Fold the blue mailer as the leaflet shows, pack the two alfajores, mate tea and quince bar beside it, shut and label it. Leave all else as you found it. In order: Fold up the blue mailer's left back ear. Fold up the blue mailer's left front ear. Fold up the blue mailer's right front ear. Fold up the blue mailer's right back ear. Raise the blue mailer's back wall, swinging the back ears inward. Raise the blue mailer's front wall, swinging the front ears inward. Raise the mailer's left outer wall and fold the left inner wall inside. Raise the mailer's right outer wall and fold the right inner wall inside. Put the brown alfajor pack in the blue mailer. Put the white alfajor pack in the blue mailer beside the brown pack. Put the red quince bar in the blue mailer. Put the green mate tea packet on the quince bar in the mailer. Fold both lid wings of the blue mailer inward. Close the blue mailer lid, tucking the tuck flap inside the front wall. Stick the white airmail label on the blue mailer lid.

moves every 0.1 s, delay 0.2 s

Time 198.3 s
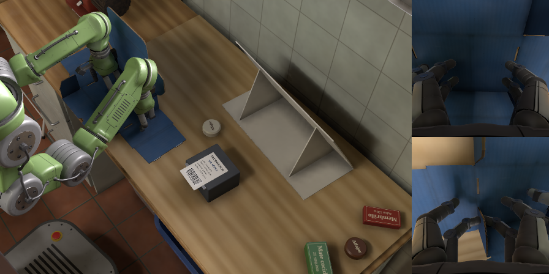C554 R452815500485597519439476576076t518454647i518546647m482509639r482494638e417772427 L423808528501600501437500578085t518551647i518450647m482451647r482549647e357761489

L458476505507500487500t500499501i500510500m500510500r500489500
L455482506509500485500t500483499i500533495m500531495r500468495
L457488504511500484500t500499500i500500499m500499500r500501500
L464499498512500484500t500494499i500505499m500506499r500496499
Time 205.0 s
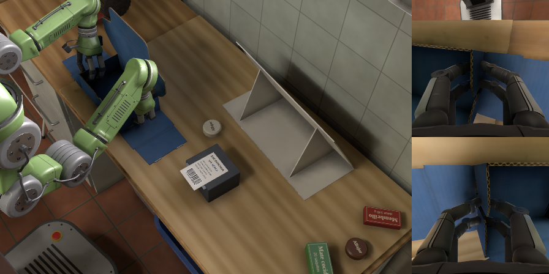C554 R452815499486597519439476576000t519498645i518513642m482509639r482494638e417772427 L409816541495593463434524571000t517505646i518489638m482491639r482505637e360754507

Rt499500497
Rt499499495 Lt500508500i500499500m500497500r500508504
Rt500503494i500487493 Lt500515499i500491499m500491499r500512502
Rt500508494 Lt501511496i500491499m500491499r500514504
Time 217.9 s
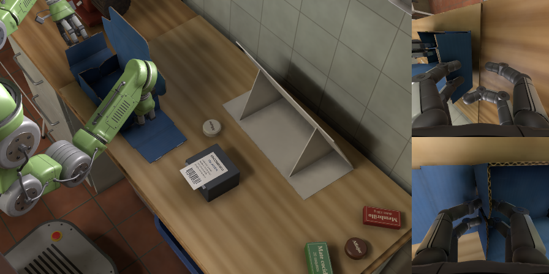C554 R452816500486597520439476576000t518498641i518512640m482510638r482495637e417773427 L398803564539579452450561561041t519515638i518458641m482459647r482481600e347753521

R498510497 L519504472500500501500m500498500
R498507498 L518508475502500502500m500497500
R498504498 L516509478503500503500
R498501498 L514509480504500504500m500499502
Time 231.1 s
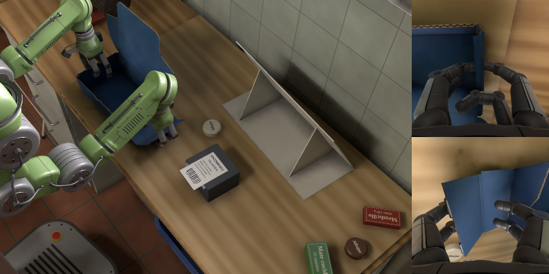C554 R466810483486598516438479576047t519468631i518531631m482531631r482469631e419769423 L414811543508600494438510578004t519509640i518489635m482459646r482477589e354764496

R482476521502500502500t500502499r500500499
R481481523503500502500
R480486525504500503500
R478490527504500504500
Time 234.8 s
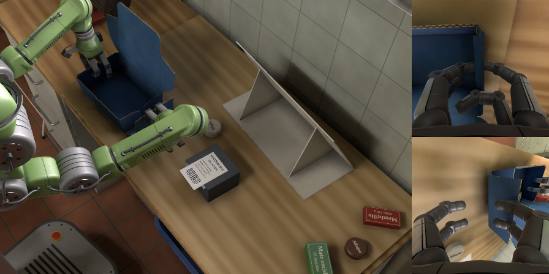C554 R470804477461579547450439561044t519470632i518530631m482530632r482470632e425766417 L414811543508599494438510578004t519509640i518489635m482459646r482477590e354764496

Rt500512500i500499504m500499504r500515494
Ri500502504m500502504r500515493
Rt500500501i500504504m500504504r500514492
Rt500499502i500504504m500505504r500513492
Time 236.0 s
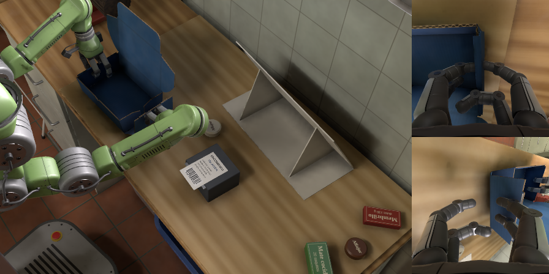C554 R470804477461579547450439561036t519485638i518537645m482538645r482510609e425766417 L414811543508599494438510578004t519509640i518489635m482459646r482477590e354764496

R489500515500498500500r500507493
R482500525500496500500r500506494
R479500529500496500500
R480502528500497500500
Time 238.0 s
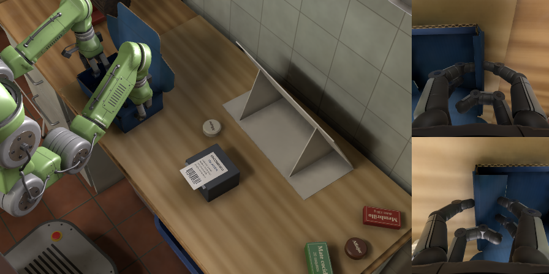C554 R452809500492599507433489573039t518484638i518539646m482537645r482522598e417765432 L414811543508599494438510578004t519509640i518489635m482459646r482477590e354764496

Rt501502503i500500502m500500502
Rt501503503i500496503m500495501
Ri500495501m500492500
Rt500504498i500493500m500490499
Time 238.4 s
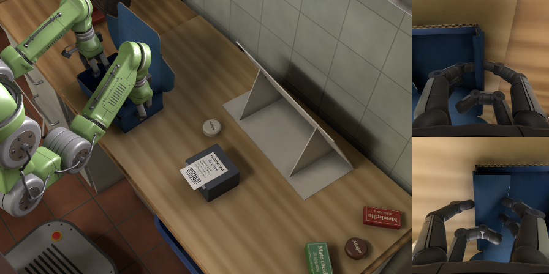C554 R452809500492599508433489573045t518484637i518544646m482544647r482522598e417765432 L414811543508599494438510578004t519509640i518489635m482459646r482477590e354764496

Rt500504496i500492499m500490498
Rt499502497i500492498m500491498
Rt499501497i500495498m500495498
Rt500501497i500498498m500499499
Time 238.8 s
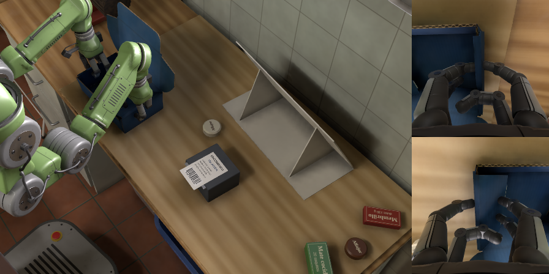C554 R452809500492599507433489573038t519485637i518539647m482538646r482522598e417765432 L414811543508599494438510578004t519509640i518489635m482459646r482477590e354764496

R500500500t500503496i500503499m500504500
hold
hold
Rt501502504i500503502m500503502
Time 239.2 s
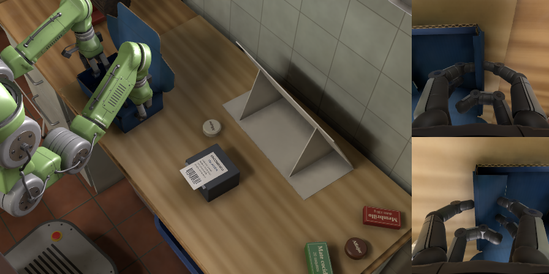C554 R452809500492599508433489573039t518484634i518539645m482538645r482522598e417765432 L414811543508599494438510578004t519509640i518489635m482459646r482477590e354764496

Rt501508504i500490503m500504503
Rt501516501i500492503
Rt501520496i500481497
Rt500523490m500499499
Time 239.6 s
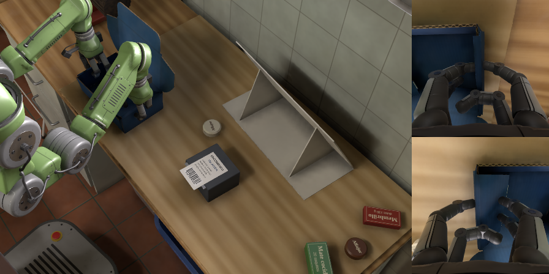C554 R452808499492599507433489573035t519488638i518539648m482543648r482522598e417765432 L414811543508599494438510578004t519509640i518489635m482459646r482477590e354763496

Rm500498499
Rt499513492
Rt498506495i500489498m500499499
Rt498499497
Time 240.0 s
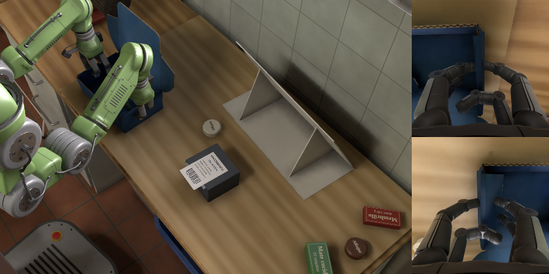C554 R453808498492599507432490573022t519494638i518532646m482542647r482522598e418765432 L414811543508600494438509578004t519510640i518489635m482459646r482478590e354764496

Rt499496498
hold
Rt501503501
Rt502510498
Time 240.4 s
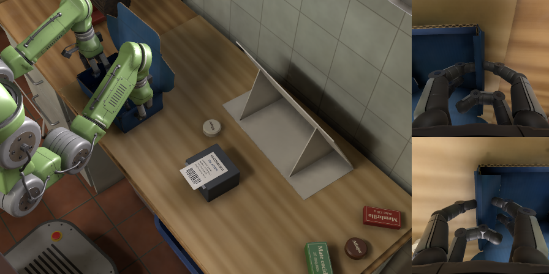C554 R452809500492599507433489573024t517487637i518526645m482541647r482522598e417765432 L414811543508599494438510578004t519509640i518489635m482459646r482477590e354764496

Rt502515495
Rt502518490
Rt501518491
Rt499516491
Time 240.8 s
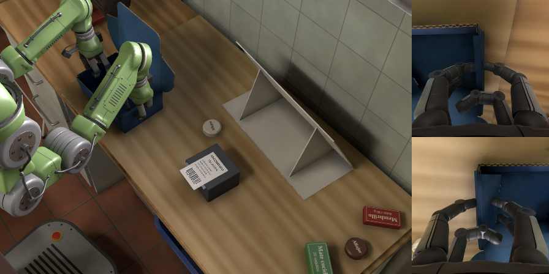C554 R453808499492599507433489573022t519490638i518527645m482541647r482522598e417765432 L414811543508600494438510578004t519510640i518489635m482459646r482477590e354764496

hold
hold
hold
R496503504
R496507504
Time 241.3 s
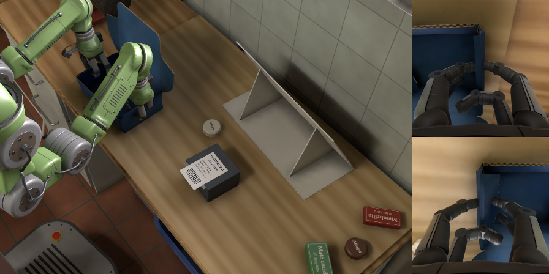C554 R453809499492599507432490573019t519493637i518528645m482541647r482522597e417765432 L414811543508600494438510578004t519510640i518489634m482459646r482478590e354764496

R496511504
R496515504t499496502r500498503
R495518504t498495502r500496507
R495521504t498494501r500495512
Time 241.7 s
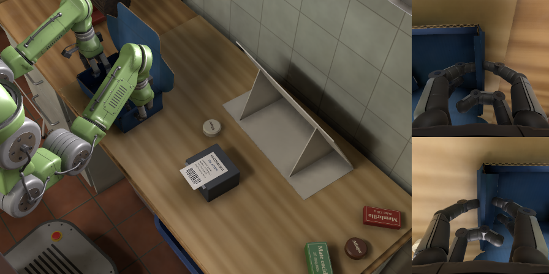C554 R453809499493599508432490573018t519494635i518527645m482541647r482523594e417766432 L414811543508600494438510578004t519510640i518490634m482459646r482478590e354763496

R496522503t499498498i500494498r500494513
R496524501t500502496i500492498
R496525501t501507495i500490497r500494514
hold
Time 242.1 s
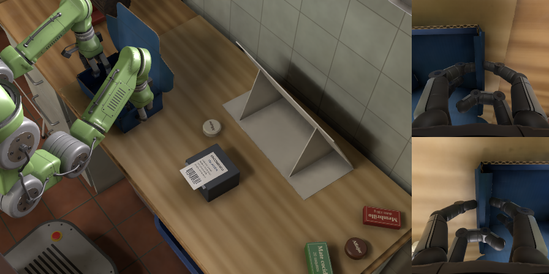C554 R453812499494599510433488573019t517488636i518522644m482541647r482523589e417767431 L414811543508600494438510578004t519510640i518490635m482459646r482478590e354763496

R496523501t501503505r500498509
Rt502505505r500497511
Rt502508504r500495513
Rt502509500r500495513
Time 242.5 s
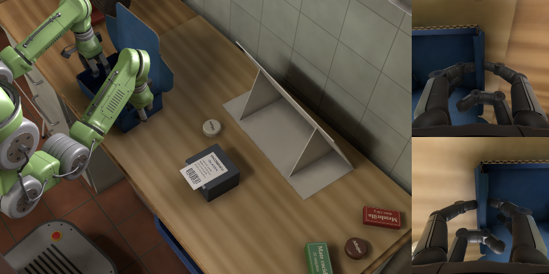C554 R453812500495599511433488573013t518490635i518519643m482541647r482522585e417768430 L414811543508599494438510578004t519510640i518490635m482459646r482478590e354764496

Rt501511495
Rt499509494r500496513
R495517501t500504498i500497499r500498507
R495509501t500499501i500499500r500499502
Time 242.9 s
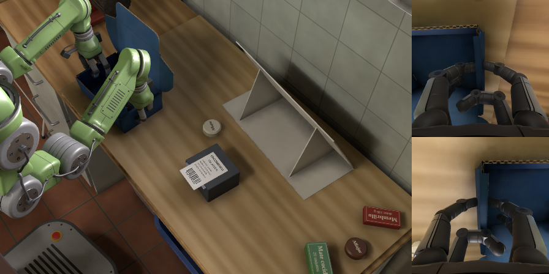C554 R453812499495599511432489573013t520491640i518519643m482541647r482521583e417768431 L414811543508599494438510577004t519510640i518490635m482459646r482478590e354764496

R496502501t500499501i500500502m500501500r500499502
R496494502t500498500i500501503m500502500r500499503 Lt499501500r500501508
R497492501t500498499i500501502m500503500r500498503 Lt499499497r500502509
Rt500499497i500505502m500505500r500496508 Lt498500497r500504511
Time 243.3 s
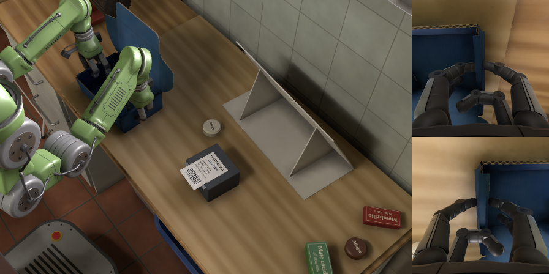C554 R452812500493599509433489573018t519488641i518521644m482541647r482519583e417767431 L414811543508599494438510578004t519510640i518490635m482459646r482478590e354764496

R501496498503500503500t499492492i500521502m500511500r500483526 Lt499499496r500505512
R504491497508500508500t499485490i500533501m500512500r500467537 Lt499497496r500506513
R506484495510500509500t499482490i500537498m500508500r500469532 Lt500493495r500506513
R507477493508500508500t500492496i500530495m500502500r500470519
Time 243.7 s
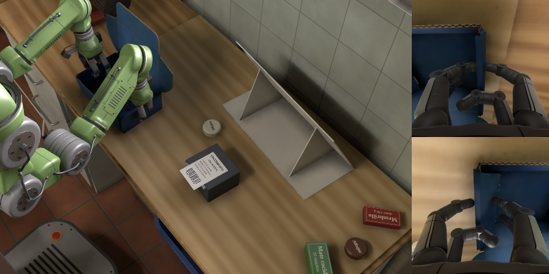C554 R452808499489599511433484573037t519481636i518534648m482549647r482512599e417765431 L414811543509599493437511577006t518513638i518491634m482459646r482478591e353764496

R508472492506500506500t500500499i500512497m500498500r500479511
R509471491505500505500t500504501i500496500m500496500 Lt502494501r500500506
R513478486507500507500i500488502m500496500 Lt503489499r500500507
R520488479510500510500t500501501i500488502m500495500 Lt503484496
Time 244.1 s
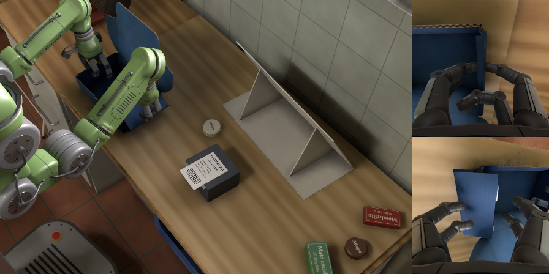C554 R455798496479595523436469570080t518470630i518565645m482553647r482477628e419762427 L414811543509599494437510577005t518513638i518492634m482459646r482478591e353764496

R522503477510500510500i500491501m500495500r500498501 Lt502482492r500502509
R518517481507500507500i500494500m500495500 Lt500482490r500504512
R512529487t500502499i500495500m500495500 Lt499486492r500506513
R507536492501500501500t500501500i500495500m500495498
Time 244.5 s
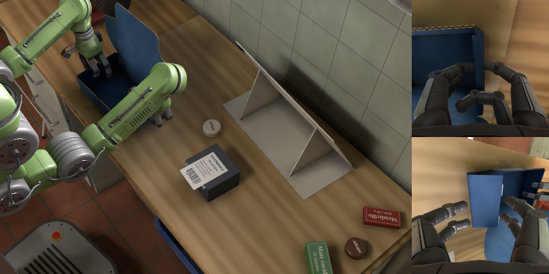C554 R462795489467588535441452565065t518472632i518552647m482548647r482473630e423759423 L414811543508599493437510577004t520509639i518489635m482459646r482476591e354764496

R503529496t500501499i500495500m500495496
R500514499t500499500i500495500m500496494
R500503500t500500499i500495499m500496494
Rt500499501i500495499m500496494
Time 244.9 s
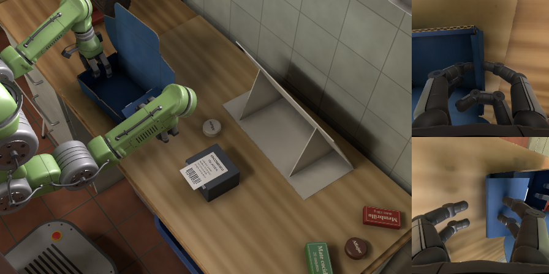C554 R465807486465586537442449564058t518473631i518547646m482540643r482472631e424765421 L414811543508599494438510577004t519509639i518488635m482459646r482477591e354764496

Rt501500500i500496499m500496494
Rt500500501m500496494
Rt500499501m500496494
Rt500497503i500500501m500494502r500506503
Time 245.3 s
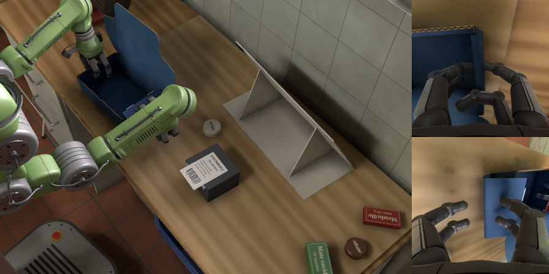C554 R465807485465586537442450564055t519472631i518543645m482535636r482472631e424765421 L414811543508599494438510578004t519509639i518488635m482459646r482477591e354764496

Rt500505509m500493504r500507504
Rt500512507i500489502m500493504r500507504
Rt500514503i500487501m500493503r500508503
Rt500509500i500488500m500495503r500508503
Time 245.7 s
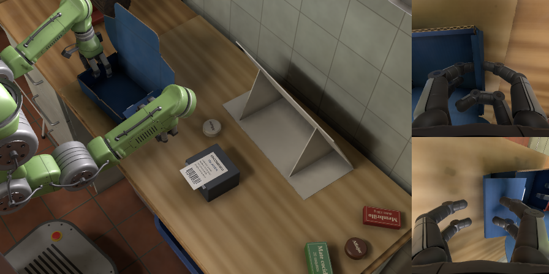C554 R465807485465586537442450564054t519473638i518543646m482529637r482477634e424765421 L414811543508599494438510578004t519509639i518488635m482459646r482477591e354764496

Rt500503501i500493500m500498504r500507503
Rt500498503i500496500m500501504r500503503
Rt500491507m500503504r500499504
Rm500505503r500497504
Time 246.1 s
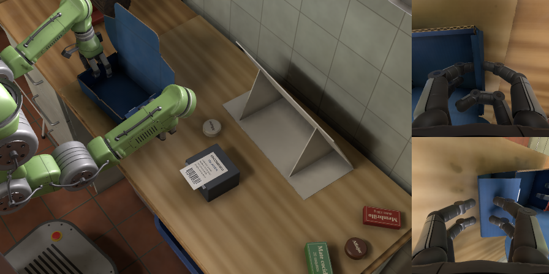C554 R465807485465586537442450564031t519484641i518530647m482525641r482485638e424765421 L414811543508599494438510578004t519509639i518488635m482459646r482477591e354764496

Rm500506503r500496504
Rt500498501m500506503r500495504
Rr500495504
Rm500502501r500495503
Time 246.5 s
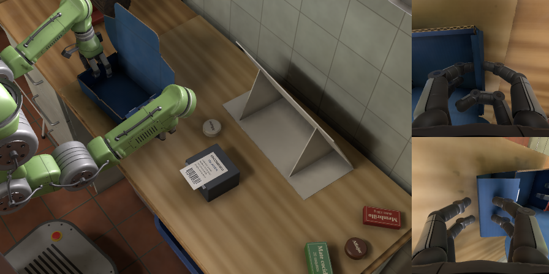C554 R465807485465586537442450564038t519476647i518529647m482530645r482481643e424765421 L414811543508599494438510578004t519509639i518488635m482459646r482477591e354764496

R499500501
R493500507504500503500
R486500515509500508500
R483500519
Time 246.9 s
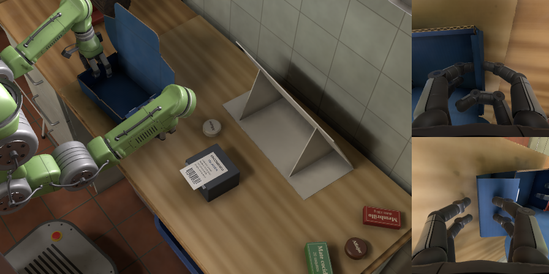C554 R465807486465586537442449563038t519476647i518529647m482533646r482476646e424765421 L414811543508599494438510578004t519509639i518488635m482459646r482477591e354764496

R482500520
R481503519498500498500
R482506518495501495500t500501500r500501500
R484508516492501493500t499502499
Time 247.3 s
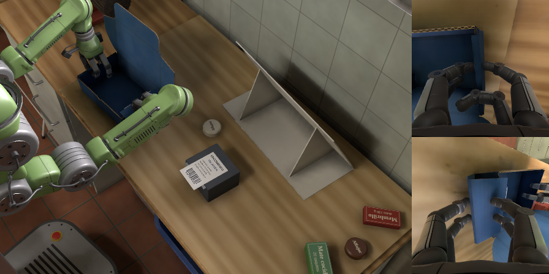C554 R459806493459581543445441559035t519475647i518525645m482533646r482475646e423766421 L414811543508600494438510578004t519509640i518489635m482459646r482477592e354763496

R487509513490500491500
R491510509488500489500
R493513506487500488500t500503500r500502501
R495518504487501488500t501503500m500497501r500502500
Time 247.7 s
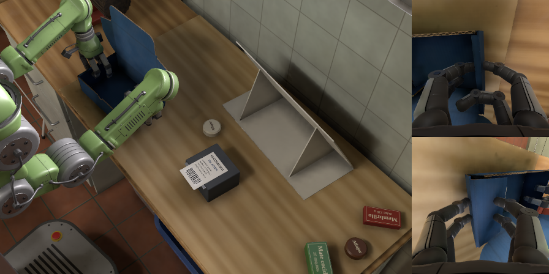C554 R454806498468588535440453564042t518475646i518532645m482534646r482475647e420766424 L414811543508600494438510578004t519509640i518489635m482459646r482477592e354763496

R497525501486501489500t501504500m500496501r500504499
R499533500485501488500t501505499m500495503r500505498
R500540498484501488500
R503503504499500500500t500500499m500497502r500501500 L503503504499500500500
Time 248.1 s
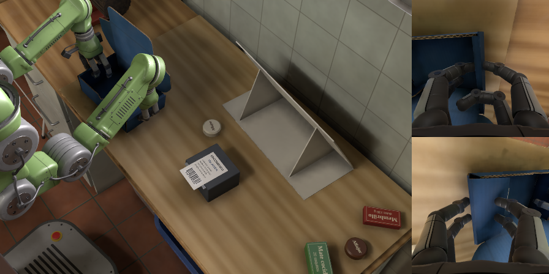C554 R454805499480595524434469569043t519475647i518534643m482535645r482475647e419764427 L414811543508599494438510577004t519509640i518489635m482459646r482477592e354763497

R503503504499500500500t499500499m500495502 L503503504
Rm500494501r500501500
Rt499502499m500497500r500502499
Rt499503499m500497499r500503498
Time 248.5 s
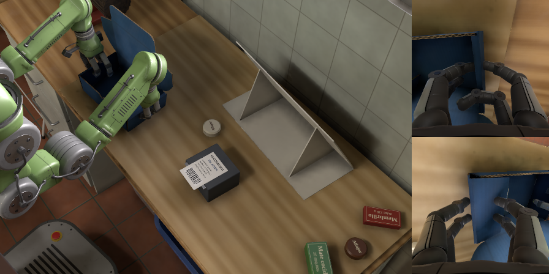C554 R455804500478595524434467568042t518474646i518532646m482533647r482475647e419763428 L415811544509599494438510578004t519509640i518489635m482459646r482477593e354764496

Rt499504499m500497498r500504498
hold
hold
Rt501500501m500501501r500500501
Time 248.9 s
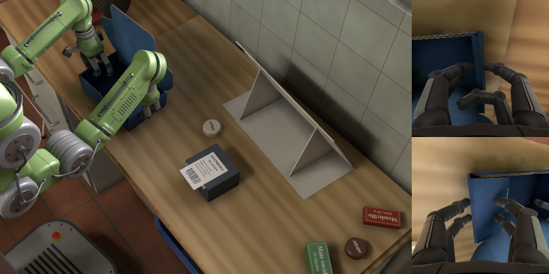C554 R455804500479595524434469568042t517475646i518533646m482532646r482475646e419763428 L415811544509599494438510578004t519509640i518489635m482459646r482478593e354764496

Rt503500501m500503501
R500504498501500501500t504500501m500504502r500500502 L499505498
R504504496506499506500t503501500r500501501 L499507498
R509503493509499510500t501502499m500501500 L499510498
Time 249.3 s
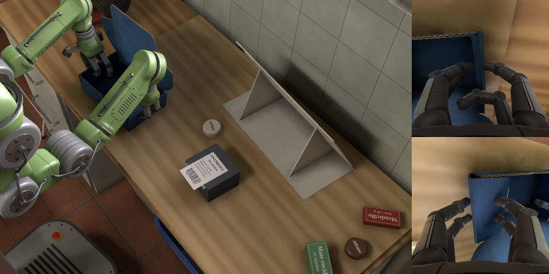C554 R455804500479595524434468568042t519475647i518533646m482533647r482475647e419763428 L415811544509599494438510578004t519509640i518489635m482459646r482477593e354764496

R514502490510499511500t499501499m500498499r500501499 L498512498
R517501488510499509500t497501499 L498513498t499502501r500501505
R518502485507500507500t496500500 L498513498t498501498r500502508
R519505481503500503500t498500500 L498513498t498500497r500503510
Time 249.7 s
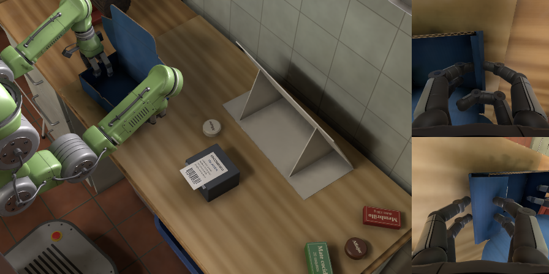C554 R459805496464586537440449561038t520476646i518530647m482534647r482476647e424764425 L415811544509599495438510578005t519509639i518489635m482459646r482477592e354764496

R520506480499500498500 Lt498500496r500504511
R516505484497500497500t501500500 Lt499498496r500505512
R508502492497500498500 Lt501495495r500506513
R502501499 L497512499499501503500
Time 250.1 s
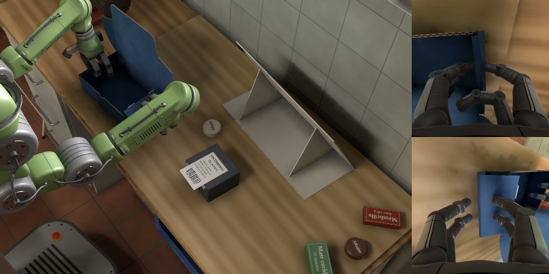C554 R467806489463585538441447560038t518476646i518530647m482533647r482476647e426764423 L415811544510599494437511577006t517512637i518490634m482459646r482477592e354764496

hold
Lt501496503r500501507
Lt502492503r500501508
Lt502489501
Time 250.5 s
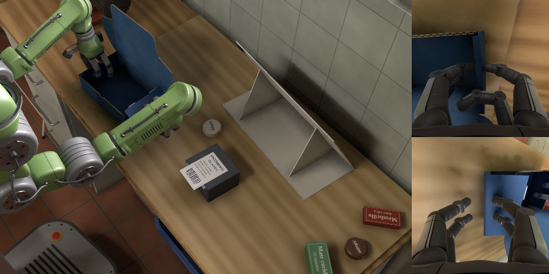C554 R468807487464586537440448561037t518476646i518529647m482533647r482476647e427764423 L415811544510599495437510577005t518512636i518490634m482459646r482478592e354764496

R500501502 Lt501487498r500502510
Lt500486493r500504511
Lt499489493r500506513
hold
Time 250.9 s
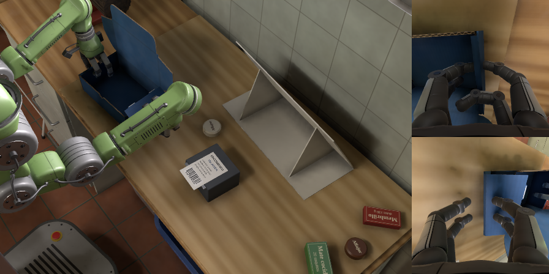C554 R468807488464586537440449561037t518476646i518529647m482533647r482476647e427764423 L415811544509599495438510577004t520509640i518488635m482459646r482476592e354764496

hold
Rt500503500i500516500m500511500r500509501
Ri500518501r500518494
Ri500520501r500518494
Ri500517499r500518493
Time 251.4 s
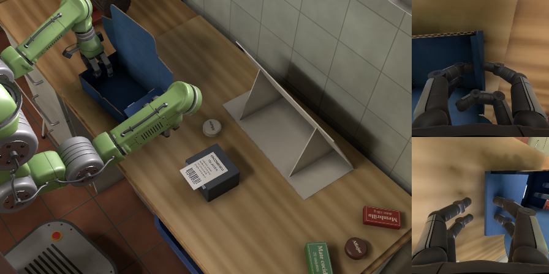C554 R468807488464586537440449561042t518477646i518535647m482538647r482480647e427764423 L415811544509599495438510578004t519509639i518488635m482459646r482476592e354764496

Ri500503499r500516491
Ri500496499r500516490
Ri500492500r500515489
Rr500514488
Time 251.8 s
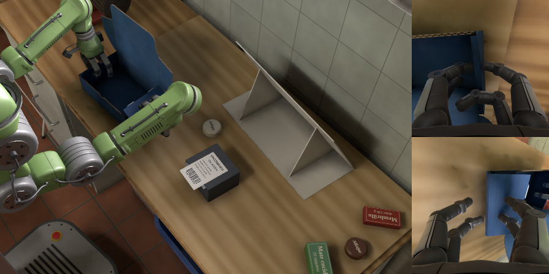C554 R468807488464586537440449561056t518479646i518551647m482544647r482502637e427764423 L415811544509599495438510578004t519509639i518488635m482459646r482476592e354764496

Rr500512488
Rr500508490
Ri500498500r500505492
Rr500503493
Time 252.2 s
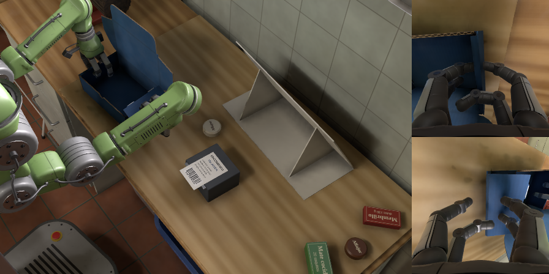C554 R468807488464586537440449561050t518479646i518545647m482544647r482518623e427764423 L415811544509599495438510578004t519509639i518488635m482459646r482476592e354764496

Ri500497499r500502493
Ri500497499r500501494
R500500500r500501494
Ri500501500r500500494
